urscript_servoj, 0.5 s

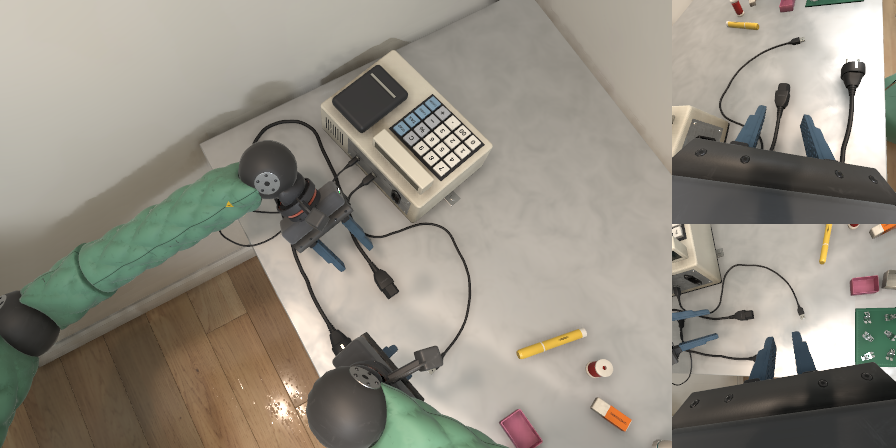R joints 87 61 -77 136 -111 108 107, 609 -290 170, 37 -28 -89, -61 -80 0, 24. L joints 59 12 -53 85 -85 83 -82, 779 -192 66, -31 -70 -65, -67 64 -37, 49. Torso joints 545. Camera 528 -223 1005, 30 7 -95, 21 -98 0
servoj([1.5161, 1.0635, -1.3470, 2.3812, -1.9363, 1.8788, 1.8669]) # right
rq_move(200) # right
servoj([1.0294, 0.2075, -0.9235, 1.4774, -1.4887, 1.4446, -1.4322]) # left
rq_move(141) # left
set_torso([0.545])

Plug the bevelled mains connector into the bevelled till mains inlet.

servoj([1.0083, 0.1789, -0.9331, 1.4495, -1.5223, 1.4247, -1.4436]) # left
rq_move(218) # left
